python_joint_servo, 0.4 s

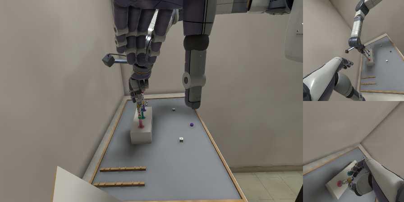R joints 94 25 -116 94 68 -94 141, 565 -184 187, -1 0 -100, 35 -94 0, 19, tips 12 30 124, 25 63 125, 7 65 125, -10 42 58, -22 41 53. L joints 42 49 -24 120 88 -75 -15, 479 151 363, 11 -23 -97, -40 88 -26, 96, tips 15 12 123, 21 -106 124, 4 -106 125, -13 -107 122, -28 -104 102. Torso joints 850. Base. Camera 493 349 408, 3 -92 -39, -100 -1 -7
right.servo_j([1.640, 0.440, -2.024, 1.637, 1.194, -1.642, 2.467])
right.gripper.move(0.019)
right.move_thumb(0.012, 0.030, 0.124)
right.move_index(0.025, 0.063, 0.125)
right.move_middle(0.007, 0.065, 0.125)
right.move_ring(-0.010, 0.042, 0.058)
right.move_little(-0.022, 0.041, 0.053)
left.servo_j([0.740, 0.858, -0.416, 2.087, 1.539, -1.313, -0.263])
left.gripper.move(0.096)
left.move_thumb(0.015, 0.012, 0.123)
left.move_index(0.021, -0.106, 0.124)
left.move_middle(0.004, -0.106, 0.125)
left.move_ring(-0.013, -0.107, 0.122)
left.move_little(-0.028, -0.104, 0.102)
torso.move(0.850)
base.move(0.000, 0.000, 0.000)

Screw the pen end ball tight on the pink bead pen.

right.servo_j([1.730, 0.650, -2.130, 1.907, 0.863, -1.236, 1.929])
right.gripper.move(0.021)
right.move_thumb(0.014, 0.029, 0.124)
right.move_index(0.024, 0.065, 0.125)
right.move_ring(-0.010, 0.040, 0.065)
right.move_little(-0.021, 0.038, 0.059)
left.servo_j([0.752, 0.857, -0.415, 2.086, 1.544, -1.321, -0.257])
torso.move(0.846)
